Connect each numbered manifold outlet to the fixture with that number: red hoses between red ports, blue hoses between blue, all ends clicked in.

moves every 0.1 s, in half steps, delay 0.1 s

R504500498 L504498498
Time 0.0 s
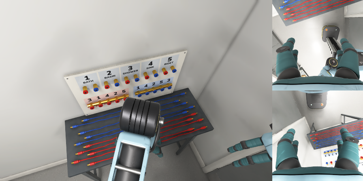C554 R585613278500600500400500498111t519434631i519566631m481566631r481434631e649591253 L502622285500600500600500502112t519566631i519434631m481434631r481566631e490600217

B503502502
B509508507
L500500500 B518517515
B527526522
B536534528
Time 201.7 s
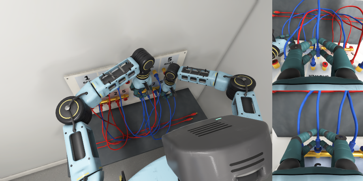C554 R546705391499600501405500468002t519492630i519510630m481513630r481489630e609631349 L507657360501600500406501465002t519509631i519490632m481490630r481513630e449616312

R486506538i500455460r500542464
R489506536
R490504531
R495504515
R499502504
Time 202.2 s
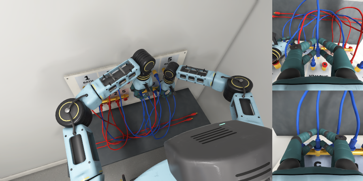C554 R546705392499600501405500468002t519492630i519510630m481512630r481489630e606632350 L507656359501600501406501465002t519509631i519490632m481490630r481513630e449616312

R501500496
R503498490e513490498
R503498490
R501498490
hold
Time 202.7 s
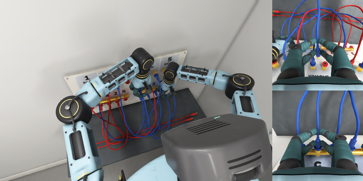C554 R546704392499600502405500468002t519492630i519510630m481512630r481489630e608631350 L506657361501600500407501465002t519509631i519490632m481490630r481513630e449616312

hold
hold
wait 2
R500498494i500455461r500542465
Rt500524484i500463473m500465476r500534476
R501498496t500505495i500486492m500486493r500513493
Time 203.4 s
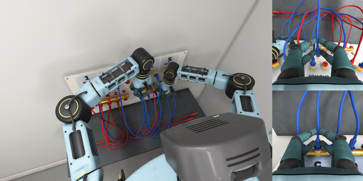C554 R546704392499600502405500468002t519492630i519510630m481512630r481489630e609630350 L506657361501600500406501465002t519509631i519490632m481490630r481513630e449616311

R502498492t500489500i500508500m500506501r500493501
R508492475t500486501i500513501m500510502r500489502
R515484454t500485502i500516502m500511502r500488502
R524472426498502499500t500492501i500510501m500508501r500491501
R530464405496502499500t500498500i500503500m500503500r500497500
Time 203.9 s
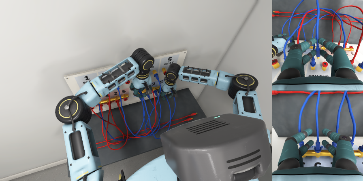C554 R548703388499600502405500468027t519478631i519521631m481521631r481479631e611630349 L506657361501600500406501465002t519509631i519490632m481490630r481513630e449616311

R535454389496504499500t500501500
R537448382496504499500i500499500m500499500e570476465
R538440380496506499500r500501500e567476460
R538434380496508499500e564476457
R546430387498510499500e564480451 L508500501502502494500
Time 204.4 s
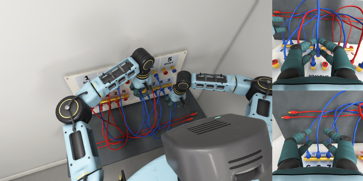C554 R555692364499600501404499471028t519477631i519522631m481522631r481477631e626626342 L506657361501600500406501465002t519508631i519490632m481490630r481513630e449616312

R555434398498512499500e569484442 L521500507504502487500
R569448429498512499500 L541502515510502474500
R576466459496512499500 L558504523513502464500
R578482491496512499500 L567506526516502457500e494530500
R577492510496512499500 L571506529516502455500
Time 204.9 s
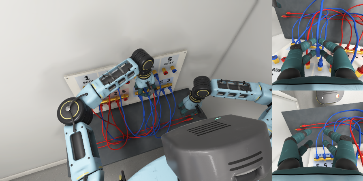C554 R568681348499600500402499479028t519478631i519522631m481522631r481478631e641623328 L514657364516599505407517466002t519508631i519490632m481490630r481513630e449619312

R576496520499510497500 L571506529517502453500
R574498519501510498500 L571506529517502453500
R574498519501510498500 L571506527517502453500t500476486
R574500519501510498500 L571506527517502453500
R573500521501510498500 L573506527517502453500
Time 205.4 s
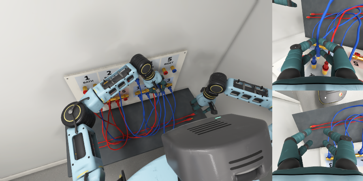C554 R585681352499600500401499487028t519478631i519522631m481522631r481478631e650625314 L531659371547587515418550472002t519508631i519490632m481490630r481513630e449627312

R573500521501510498500 L573508529517502453500
R573498521501510498500 L573508529517502453500
R573498521501510498500 L573508527517502453500e527558500
R575498522500512500500 L573508529519502454500e532558498
R577498522500512500500 L572510531518502455500
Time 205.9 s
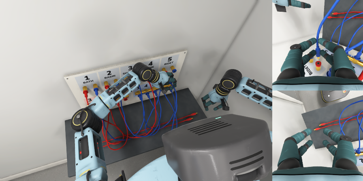C554 R601681357499600500400499494028t519478631i519522631m481522631r481478631e655626304 L548660377574564523439577480002t519508631i519490632m481490630r481513630e453640312

R579498523501512498500e506508468 L557514539517500466500
R579498523501512498500e505510477 L543520543515500478500
R564498518 L523518539512500489500
R547498511501506498500 L512514529510500495500
R523498505
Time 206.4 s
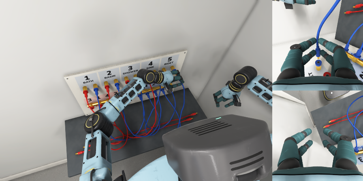C554 R617681363499600499400499502028t519478631i519522631m481522631r481478631e656628297 L558663386585546527455589490002t519508631i519490632m481490630r481513630e462649312

L499502504
hold
hold
L499498496
hold
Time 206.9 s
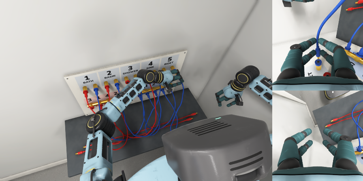C554 R619681363500600500400500503028t519478631i519522631m481522631r481478631e656628296 L558664388585545528456589491002t519508631i519490632m481490630r481513630e464650313

hold
hold
R497498497
hold
R497498497
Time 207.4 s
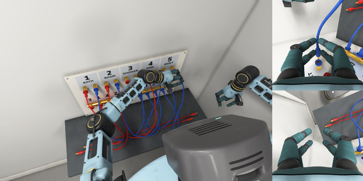C554 R619681363500600500400500503028t519478631i519522631m481522631r481478631e656628296 L559664388585545528456589491002t519508631i519490632m481490630r481513630e464650313

hold
hold
hold
hold
hold
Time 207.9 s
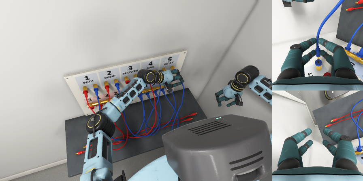C554 R619681363500600500400500503028t519478631i519522631m481522631r481478631e656628296 L559664388585545528456589491002t519508631i519490632m481490630r481513630e464650313

hold
L494498506
L490498518502498501500
L489498528
L489498528
L491498520
hold
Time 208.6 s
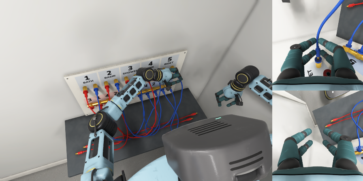C554 R619681363500600500400500503028t519478631i519522631m481522631r481478631e656628296 L557664392585545529456589492002t519508631i519490632m481490630r481513630e467648313

hold
hold
hold
L495500503
L492500512t500468478i500546460m500540468r500460469
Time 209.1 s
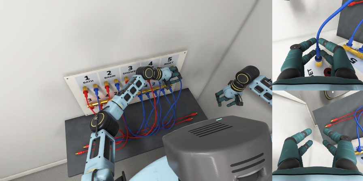C554 R619681363500600500400500503028t519478631i519522631m481522631r481478631e656628296 L557664393585545529456589492002t519508631i519490632m481490630r481513630e468648314

L488504524t500467475i500548456m500542464r500457465
L485506533t500466475i500548455m500542463r500457464
L485510535
L485508533
L490506524
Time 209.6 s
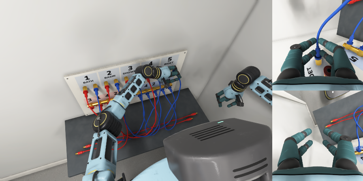C554 R619680362500600500400500503028t519478631i519522631m481522631r481478631e656628296 L556664395585545529456589492002t519508631i519490632m481490630r481512630e471647314

L493504515m500543463
L497502503
L500500494500498500500
L502498488
L502498488
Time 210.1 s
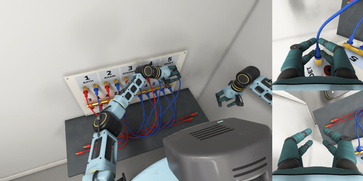C554 R619681363500600500400500503028t519478631i519522631m481522631r481478631e656628297 L556664395584545529455589492002t519508631i519490632m481490630r481512630e470647314

hold
hold
hold
hold
hold
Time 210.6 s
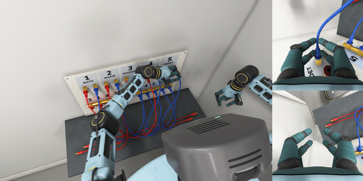C554 R619681364500600500400500503028t519478631i519522631m481522631r481478631e656628296 L556664395584545530455589492002t519508631i519490632m481490630r481512630e468648314

L501498492t500468477i500547458m500541466r500459467
L500498494t500481488i500532478m500528483r500472483
Lt500502498i500504495m500503498r500496498
L499496491t500513500i500489499m500489501r500509501
R499498497500502500500 L487488475499500502500t500515500i500486499m500487501r500510501e473494498
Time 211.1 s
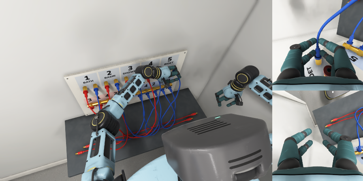C554 R619681363500600500400500503028t519478631i519522631m481522631r481478631e656628296 L556664395584545530455589492003t519510630i519490631m481489630r481514630e469648314

R497498497500504500500 L476478457496498507500t500514501i500485500m500487501r500510501
R493500496500508500500 L473472439491490516500t500505501i500493501m500494501r500506501
R489502496500512500500 L478470430483484526500r500502500
R487504496500514500500 L486470424480482531500t500498500m500501500r500499500
R489504496500516500500 L489472423476480535500i500501500r500499500
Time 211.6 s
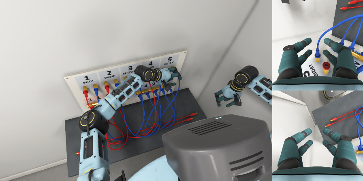C554 R618681363500600499400500509028t519478631i519522631m481522631r481478631e656628296 L552659385577555531447583484030t519523631i519477631m481477631r481523631e458644313

R489504496500516500500 L482476423476478536500
R489504496500518500500 L472478424476476536500
R487504496500518500500 L449486423477476533500
R485504495500520500500 L427494420476474530500e458452487
R485504495502520501500 L402504425478474524500e439464474
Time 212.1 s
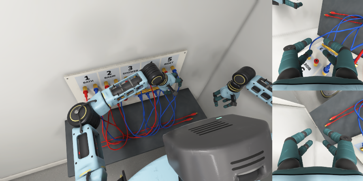C554 R616682363499600499402500521028t519478631i519522631m481522631r481478631e656627298 L546656369556577531433564461028t519522631i519478631m481478631r481522631e452631313

R485504495503520499500 L386512428479474521500
R487504496501518498500 L379518432480476517500
R487502496500518500500 L376520433480476517500
R487504496500516500500 L378520436478476516500
R487504496500518500500 L378520436478476516500
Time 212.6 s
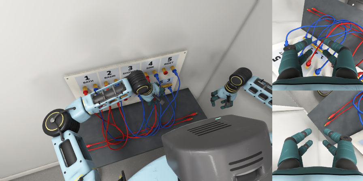C554 R613684363500600500406500535028t519478631i519522631m481522631r481478631e656627299 L521659355539588528435548441028t519522631i519478631m481478631r481522631e436627305

R487504496500518500500 L378518436480476517500e431492434
R487504496500518500500 L376520435480476517500e434490429
R487504496500518500500 L376520435480476517500
R487504496500518500500 L376520435480476517500
R487504496502518501500 L376520435480476517500
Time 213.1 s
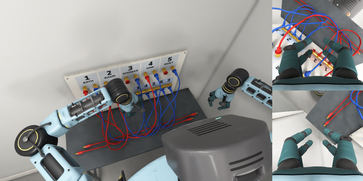C554 R610685362500600500412500547028t519478631i519522631m481522631r481478631e655627300 L495664342524595521443532424028t519522631i519478631m481478631r481522631e421626290

R487504496502516501500 L375520437480476517500
R487504496500516500500 L376520435481474515500
R489504496500518500500 L378520436481474515500
R488506498500518500500 L377524438481474515500
R487510500500520500500 L378530440481474515500
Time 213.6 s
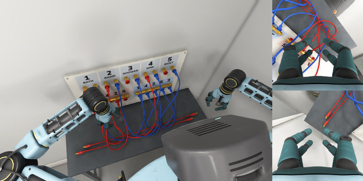C554 R608686362499600500419500558028t519478631i519522631m481522631r481478631e655627302 L469668329511599512455515412028t519522631i519478631m481478631r481522631e411626271

R486518504500524500500 L381544445481470513500
R485530508501528498500 L385560451484466512500
R483544514501534498500 L394580462489462509500
R482556517502536501500 L404596472491460508500
R483566522502540501500 L416608482496458505500
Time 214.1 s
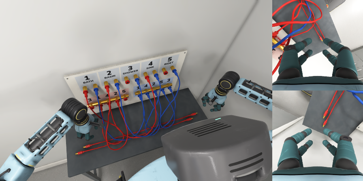C554 R605692364500600500432501573028t519478631i519522631m481522631r481478631e654627306 L444680320502600502477502403028t519522631i519478631m481478631r481522631e407628252

R484570524502540501500 L425614487497458503500
R484572524500542500500 L430618490499456502500
R484572524500542500500 L432620491501456503500
R483574526502542501500 L432622491502456501500
R481574526502540501500e472510550 L435620492502458501500e501516511
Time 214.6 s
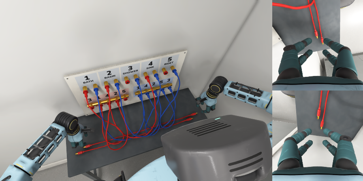C554 R601708370500600499458501591028t519478631i519522631m481522631r481478631e650628315 L428705318500600500509500400028t519522631i519478631m481478631r481522631e407631246

R479580521502536501500e467512550 L462612501502464501500
R474582517502528501500e462514553 L496600511501472503500
R474578511 L535580522
R473568506 L559558527
R479552502502502501500 L557536524502498501500
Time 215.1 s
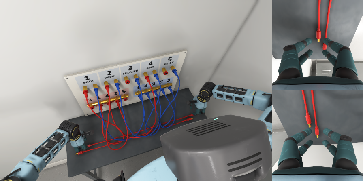C554 R596725374500600500478500598028t519478631i519522631m481522631r481478631e643631326 L425727320500600500530500405028t519522631i519478631m481478631r481522631e408637252

R485536500 L545522516
R492518498 L525512508
hold
hold
hold
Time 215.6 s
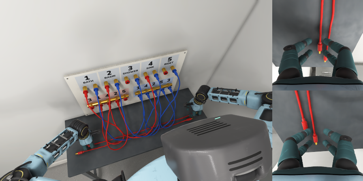C554 R593731375500600500479500598028t519478631i519522631m481522631r481478631e639634330 L432731323500600500531500405028t519522631i519478631m481478631r481522631e409641258

R501500498
hold
L503498499
R503500499
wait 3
R499508497 L502508501
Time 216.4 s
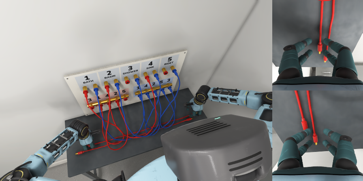C554 R593731375500600500478500598028t519478631i519522631m481522631r481478631e639634330 L433731323500600500531500405028t519522631i519478631m481478631r481522631e409641259

R499516497500502500500 L504516501500498500500
R498524499 L504524501
R500528500 L503528499
R499528497 L501530498
R501526498 L501526498
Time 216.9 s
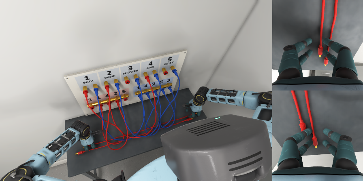C554 R593736375500600500479500598028t519478631i519522631m481522631r481478631e638635331 L433735323500600500531500405028t519522631i519478631m481478631r481522631e410642260

R501516498 L501518498
hold
Rt500505500i500495500m500495500r500505500 Lt500496500i500505500m500505500r500495500
hold
hold
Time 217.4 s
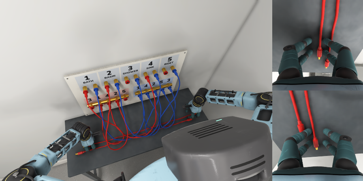C554 R593737375500600501479499598025t519479631i519521631m481522631r481479631e637636332 L433737323500600501531500405026t519521631i519478631m481479631r481521631e411643261

Rt500505500i500495500m500495500r500505500 Lt500496500i500505500m500505500r500495500
Rt500505500i500495500m500495500r500505500 Lt500496500i500505500m500505500
Rm500495500 Lt500496500i500505500m500505500r500495500
Rt500505500i500495500m500495500r500505500 Lt500496500i500505500m500505500
R501512498t500505500i500495500m500495500r500505500 Lt500496500i500505500m500505500r500496500
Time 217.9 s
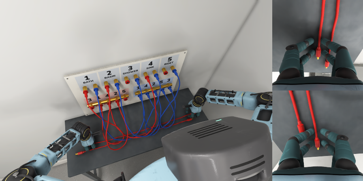C554 R593737375500600501479499598013t519485631i519514631m481517631r481484631e637637332 L433737323500600501532501405015t519515631i519483631m481485631r481517631e411644261

Rm500495500 Lt500496500i500505500m500505500r500496500
Rt500505500i500495500m500499500r500505500 Lt500496500i500505500m500505500r500501500
Rt500505500i500495500 Lt500496500i500505500m500499500r500501500
Ri500495500r500499500 Lt500496500i500505500
Rt500505500i500495500m500499500r500499500 Lt500496500i500505500m500499500
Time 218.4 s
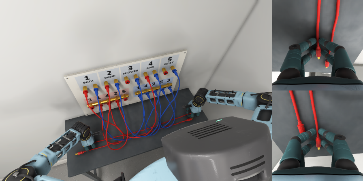C554 R593737375500600501479499598003t519490631i519510631m481516631r481488631e637637332 L433737323500600501531501405004t519510631i519489631m481488631r481517631e411644261

Rt500506500i500494500 Lt500495500i500505500
Rt500502500i500496500 Lt500495500i500506500
Rt500510495i500485493m500486494r500514494 Lt500494499i500507499
R500514500t500519490i500472484m500473487r500527487 Lt500494497i500509496m500507497r500494498
Rt500526485i500464475m500465479r500535478 Lt500485493i500522489m500520491r500480492
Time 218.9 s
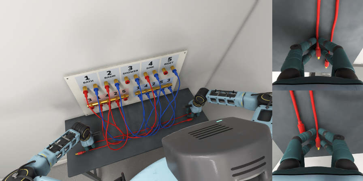C554 R593737375499600501479499598003t519490632i519509632m481514631r481488631e637636332 L433737323501600501531501405003t519509632i519490633m481487631r481517631e411643261

Lt500477487i500533479m500531482r500469484
Rr500533479 Lt500475485i500536476m500532480r500467481
R499504497 L501500498
R497488495m500468480 L499486497
R491474482 L491470489
